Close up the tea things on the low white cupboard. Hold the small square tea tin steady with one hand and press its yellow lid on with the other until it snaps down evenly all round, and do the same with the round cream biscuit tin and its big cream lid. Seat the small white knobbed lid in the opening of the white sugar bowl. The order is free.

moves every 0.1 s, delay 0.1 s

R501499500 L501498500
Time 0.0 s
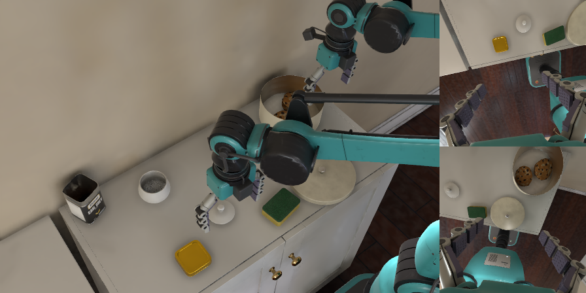C552 R568734474500600500581500559116e652642415 L505730384500600500581500559116e602639348

L495500503501499501500
L485502507502498503500
R502498499 L469506514504496505500
L455509521506494507500
L445514526507493508500
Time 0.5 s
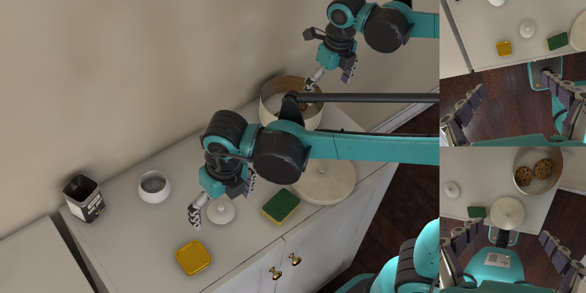C552 R568734474500600500581500559116e652642415 L499731387497600503579501561116e599639349

R501499500 L440518528508493508492
L439522529508493509500
L440525529509492510486
L441528528509492510500
L442529528509492510497
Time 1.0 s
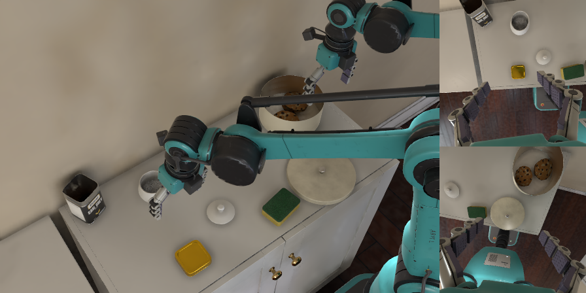C552 R568734474500600500581500559116e652642415 L474740399485598512572502569101e579641356

L442531527509492510500
L442532527509492510500
L443533527509492510500
L444534527508492510500
L445536527508492510500
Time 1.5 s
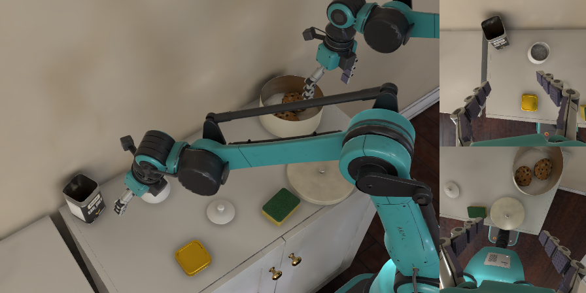C552 R568734474500600500581500559116e652642415 L449754410470593522563502578100e560650363

L446538526507493509500
L449539524507494508500
L452540523506494507500
L459535519506495507500
L469527515504496506500
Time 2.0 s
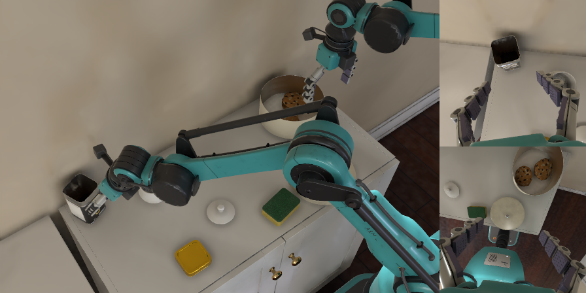C552 R568734474500600500581500559116e652642415 L427771420458587527555501583100e541665370

L481517509503497504500
L491507505
hold
hold
hold
